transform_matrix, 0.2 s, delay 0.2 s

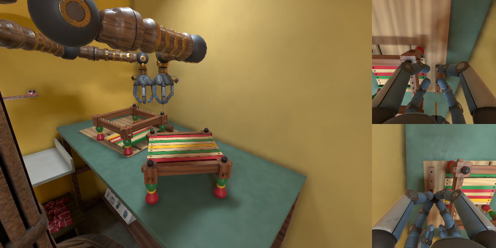R 790 -35 218, 1 0 -100, -58 82 0, 15, tips 0 -15 179, 17 0 179, 0 19 179, -17 1 179. L 810 136 193, 0 0 -100, 82 58 0, 36, tips 0 28 179, 28 0 179, 0 -28 178, -28 0 179. Base. Camera -201 -662 517, 85 39 -37, 43 -90 3
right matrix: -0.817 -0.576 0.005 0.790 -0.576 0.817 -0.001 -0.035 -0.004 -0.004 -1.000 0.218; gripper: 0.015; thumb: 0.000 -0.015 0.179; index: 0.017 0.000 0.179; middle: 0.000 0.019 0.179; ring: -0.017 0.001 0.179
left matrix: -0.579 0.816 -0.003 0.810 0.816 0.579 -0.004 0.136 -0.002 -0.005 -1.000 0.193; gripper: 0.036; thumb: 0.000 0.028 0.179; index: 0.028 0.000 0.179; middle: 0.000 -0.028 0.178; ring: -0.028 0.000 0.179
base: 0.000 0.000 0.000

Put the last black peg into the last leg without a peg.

right matrix: -0.817 -0.576 -0.001 0.709 -0.576 0.817 -0.002 -0.036 0.002 -0.001 -1.000 0.260; gripper: 0.000; thumb: 0.000 0.005 0.166; index: -0.012 0.000 0.160; middle: 0.000 -0.011 0.159; ring: 0.011 0.000 0.159
left matrix: -0.579 0.816 -0.002 0.811 0.816 0.579 -0.003 0.103 -0.001 -0.004 -1.000 0.176; gripper: 0.035; thumb: 0.000 0.027 0.178; index: 0.028 0.000 0.178; ring: -0.028 0.000 0.178
